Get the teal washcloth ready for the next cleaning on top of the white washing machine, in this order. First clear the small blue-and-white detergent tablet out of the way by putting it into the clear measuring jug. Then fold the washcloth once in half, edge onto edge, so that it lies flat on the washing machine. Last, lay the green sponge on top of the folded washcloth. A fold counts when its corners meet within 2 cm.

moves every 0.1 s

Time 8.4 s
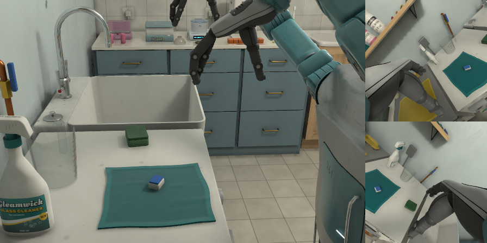C524 R512545519500600500400500494096t515488623i521606624m504606625e573550553 L523552420500600500600500506096t515512623i521394624m504394625e557522351

hold
Rm500498500
Ri498500500m500481499
Ri496500500m500456485
Ri495500500m501444462
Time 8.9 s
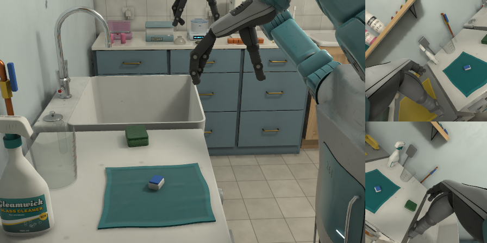C524 R512545519500600500400500494086t515488623i518605624m504573618e573550553 L523552420500600500600500506096t515512623i521394624m504394625e557522351

Rm502458456
Ri498500500m502481468
hold
Rm501499493
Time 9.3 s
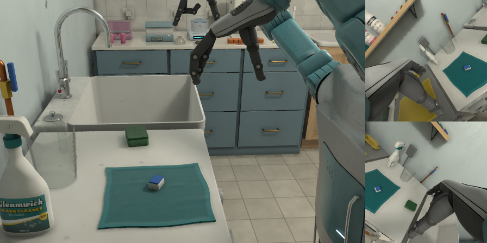C524 R512545519500600500400500494071t515488623i516605624m506543579e573550553 L523552420500600500600500506096t515512623i521394624m504394625e557522351

Rm500500495
Lm500502500
Li498500500m500519499
Li496500500m500544485
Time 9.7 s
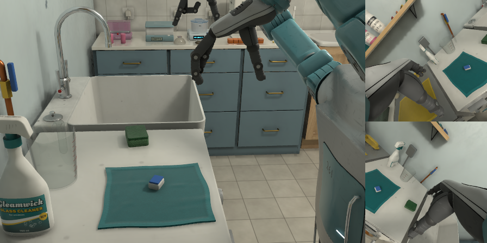C524 R512545519500600500400500494072t515488623i516605624m506544574e573550553 L523552420500600500600500506096t515512623i521394624m504399625e557522351

R500500500 Li495500500m501555462
Lm502542456
Li498500500m502519468
Lm501505486
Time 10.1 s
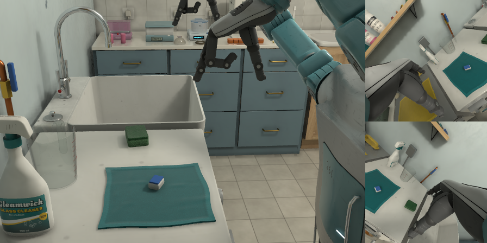C524 R512545519500600500400500494072t515488623i516605624m506544574e573550553 L523552420500600500600500506071t515512623i516396624m506456580e557522351

Lm500502493
Lm500500495
R499502500e496504500 L499502500e496505500
R499508500e489513499 L499508500e488515501
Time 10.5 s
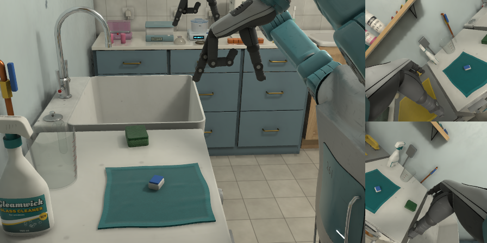C524 R512545519500600500400500493072t515488623i516605624m506544574e572551553 L523552420500600500600500506072t515512623i516395624m506456574e556522351

R498516500e484523499 L498516500500500499500e481525502
R497522500500500499500e482529499 L497522500e479531502
R498526500e483532500 L498526500e479533502
R499525500e488530500 L499525500e481531502
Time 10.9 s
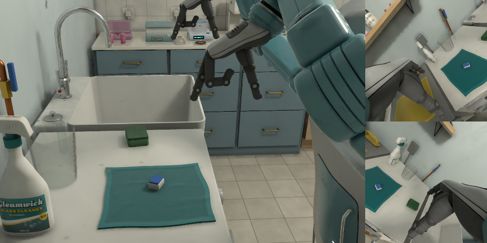C524 R511556519501600500400501493072t515488623i516605624m506544574e565563553 L522563420501600500600499506072t515512623i516395624m506456574e548535351

R499522500e493524501 L499522500e485527503
R500520500e496521501 L500521500e487525503
R500522500e497521502 L501522500e486526503
R500521500e498520502 L500520500e487525503
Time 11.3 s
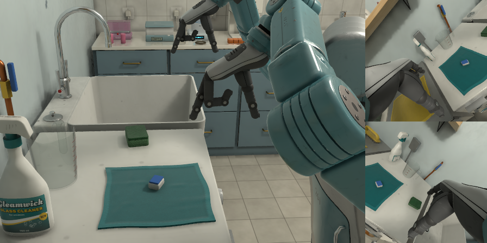C524 R510565519501600500400501493072t515488623i516605624m506544574e563573554 L522572420501600500600499506072t515512623i516395624m506456574e541546352

R500519500e497519501 L499519500e488524504
R501520500e497520501 L500520500e489523503
R501521500e498520502 L501521500e490521502
R501519500e499518502 L501519501e493517501
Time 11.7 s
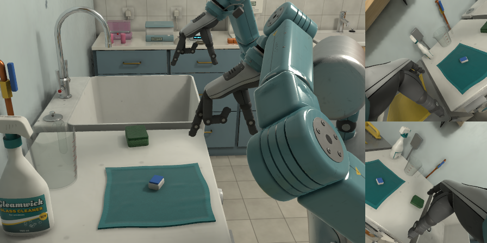C524 R510574519501600500400501494072t515488623i516605624m506544574e562582554 L522581420501600500600499506072t515512623i516395624m506456574e537556353

R501517500e499517501 L502517500e495514500
R501517500e499517501 L502517500e496514500
R502514500e498516500 L501514500e497513501
R503507500e497511499 L502508500e499509502
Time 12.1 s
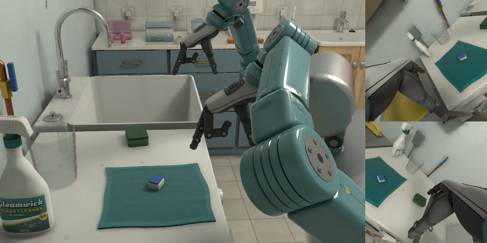C524 R511580519500600500400500493072t515488623i516605624m506544574e562589555 L522587420501600500600499506072t515512623i516395624m506456574e535562354

R503501500500500501500 L503501500500500501500
hold
hold
hold
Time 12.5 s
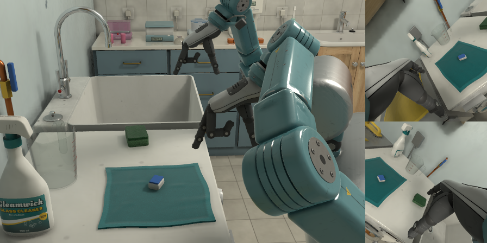C524 R512580519499600500400499493072t515488623i516605624m506544574e562590555 L523587420500600500600500506072t515512623i516395624m506456574e535563354

hold
R496506492500502500500t500505501i499496501
R492512482500504500500t500510501i499490501e491501497
R488518471500506499500t500512501i500489501e483501494
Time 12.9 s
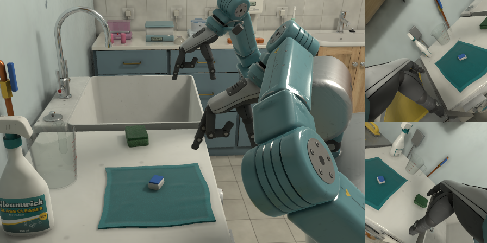C524 R509583514500600500400500497061t515495624i515598625m506544574e560590554 L523587420500600500600500506072t515512623i516395624m506456574e535563354

R485521464500508499500t500513500i500487500
R484524459500509500500t500512500i500487500
R484525457500509500500t500513500i500487500
R483526456500509500500t500506500i500495500
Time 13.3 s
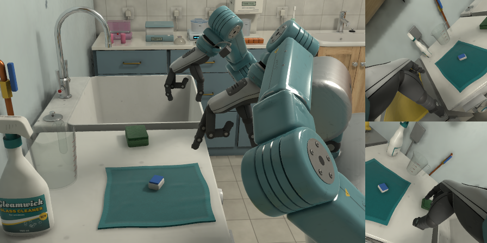C524 R502593497501600501401501511038t515510624i515582625m506544574e551588550 L523587420500600500600500506072t515512623i516395624m506456574e535563354

R483526457500509500500t500519499i501484499m500500498 L499501500
R483526457499510500500t500503500i500496500m500500501e476486478
R483526457499510500500t500502500m500500501e476484474
R484528458500509501500m500500501
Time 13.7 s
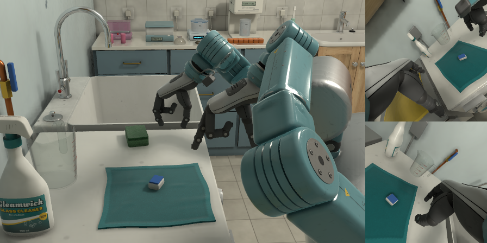C524 R495604479501600501403501525029t515516624i515577625m506544575e540582540 L523587420500600500600500506072t515512623i516395624m506456574e535563354

R485531461500509500500
R487534467499506500500
R489534472
R492528480
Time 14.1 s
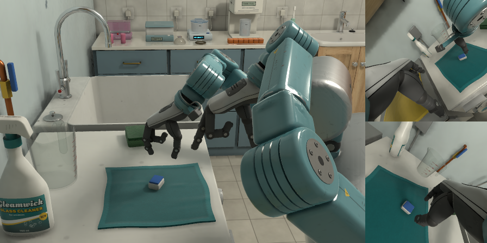C524 R489619465501600500405501531030t515516624i515578625m506544575e529581529 L523587420500600500600500506072t515512623i516395624m506456574e535563354

R495520487
R498511494
hold
R500500500
hold
R499501500
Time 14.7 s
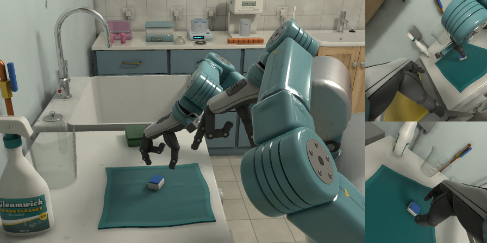C524 R488622463501600500405501531030t515516624i515578625m506544575e526583527 L523587420500600500600500506072t515512623i516395624m506456574e535563354

R497509500500502500500e499501500
R494517500500503500500e497503498
R494522499500503501500
R495524500
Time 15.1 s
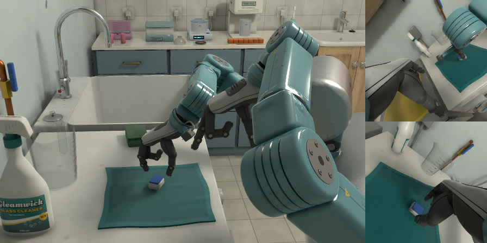C524 R486628463500600500406500534030t515516624i515578625m506544575e525585526 L523587420500600500600500506072t515512623i516395624m506456574e535563354

R497522500
R499518500
R500510500
hold
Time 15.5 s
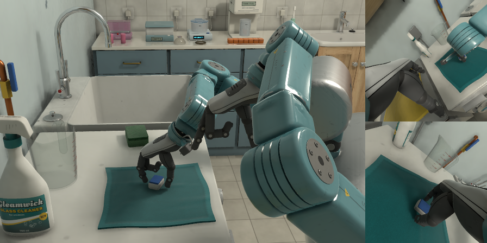C524 R486636463500600500406500535030t515516624i515578625m506544575e523588526 L523587420500600500600500506072t515512623i516395624m506456574e535563354

hold
Rt500504500i500498500
Rt500509500i500492500
Rt500513500i500488500
Rt500512500i500488500
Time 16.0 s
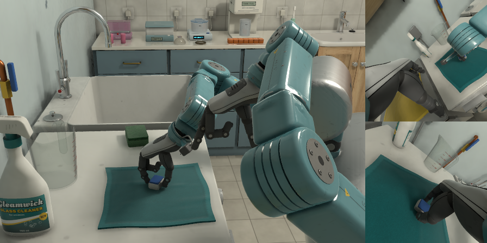C524 R486636463500600500406500535016t515525624i515569625m506543574e523588526 L523587420500600500600500506072t515512623i516395624m506456574e535563354

Rt500510500i500489500
Rt500502499i500497499m500500499
Rt501507497i502493497m500500497
R500501500t501511496i502488496
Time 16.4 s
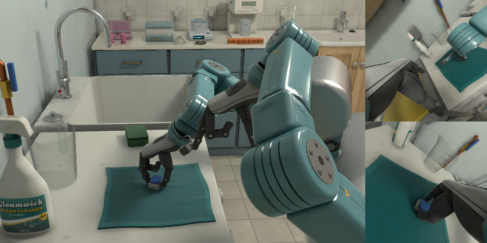C524 R486636463500600500406500535014t515526624i516567625m506544573e523588526 L523587420500600500600500506072t515512623i516395624m506456574e535563354

Ri502489497m500500497
Rt501513497i501488497m500500497
Rt501512497m500500497
Rm500500497
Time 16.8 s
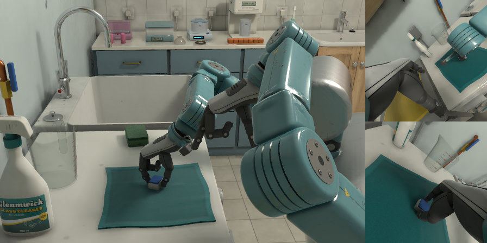C524 R486636463500600500406500535013t515527624i515567625m506544569e523588526 L523587420500600500600500506072t515512623i516395624m506456574e535563354

Rm500500497
R500498500
R499489500m500500497
R496478500
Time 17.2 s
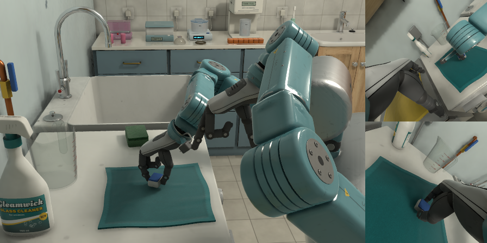C524 R485633463500600500406500535013t515527624i515567625m506544566e523588526 L523587420500600500600500506072t515512623i516395624m506456574e535563354

R488468501501499501500m500500497
R478462502501498503500e505485496
R470460503501497504500
R466460503501497504500m500501499
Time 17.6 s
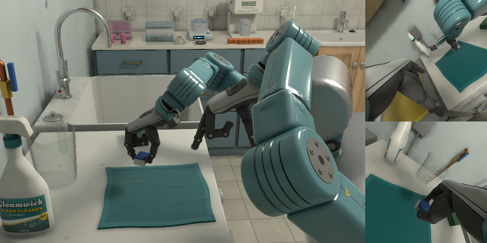C524 R475617464496600501405496532013t515527624i515567625m506544563e525582525 L523587420500600500600500506072t515512623i516395624m506456574e535563354

R464461503501497504500
R464461504501497504500
R463463504501496505500
R460466504501496506500e498489484
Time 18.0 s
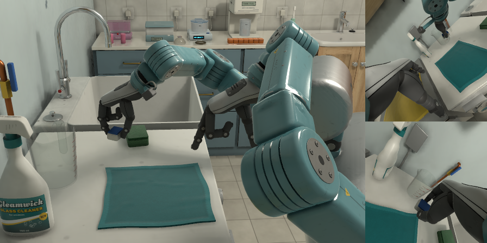C524 R459601466491600502404490527014t515527624i515567625m506545563e524579519 L523587420500600500600500506072t515512623i516395624m506456574e535563354

R455474505501496505500
R452481505501497505500
R449491506501497505500
R447497506501497505500
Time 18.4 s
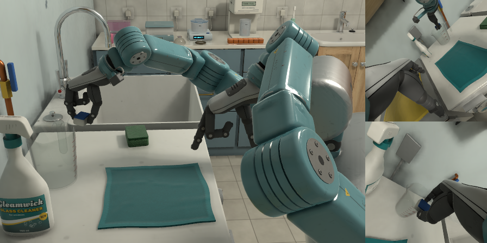C524 R438594469485599503404484522014t515527624i515567625m506545563e520577510 L523587420500600500600500506072t515512623i516395624m506456574e535563354

R449501505501497505500
R453503504501497504500
R463503503501498503500
R474502502501499503500
